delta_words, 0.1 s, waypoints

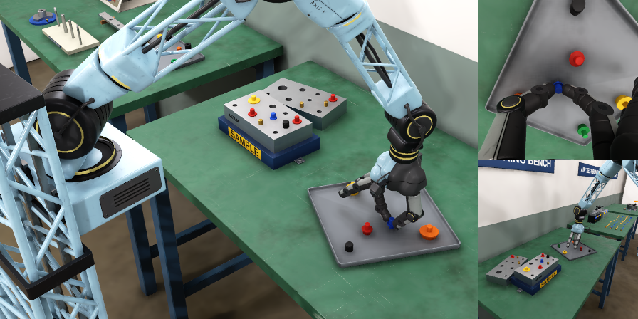R 287 1002 1176, -5 100 5, -66 -7 75, 9, tips 0 -16 176, 30 123 158, 0 15 178, -30 124 158. Camera 1040, -4 57 82, 100 6 0

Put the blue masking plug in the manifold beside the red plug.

R left 2 up 14 away 11 close 9t500508497i500493506m500487495r500493506
